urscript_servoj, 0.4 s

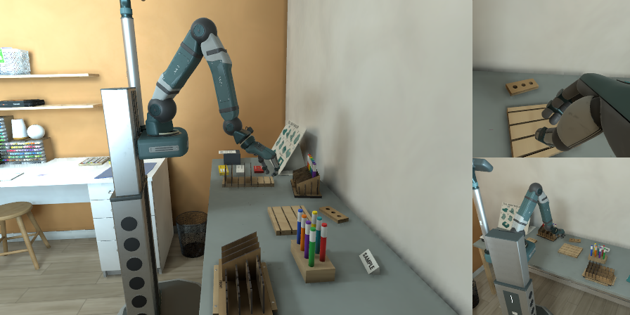R joints 29 29 140 -33 29, 465 -186 181, 29 17 -94, 63 -78 5, 17, tips 15 31 124, 21 63 126, 4 63 125. Torso joints 748. Base. Camera 110 -1238 534, 19 95 -26, 98 -21 -2
servoj([0.4980, 0.5129, 2.4480, -0.5812, 0.5015])
rq_move(211)
set_thumb([0.015, 0.031, 0.124])
set_index([0.021, 0.063, 0.126])
set_middle([0.004, 0.063, 0.125])
set_torso([0.748])
set_base([0.000, 0.000, 0.0000])

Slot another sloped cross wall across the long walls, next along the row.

servoj([0.2055, 0.4994, 2.4679, -0.5712, 0.5042])
set_thumb([0.015, 0.032, 0.124])
set_base([0.000, 0.000, -0.0002])
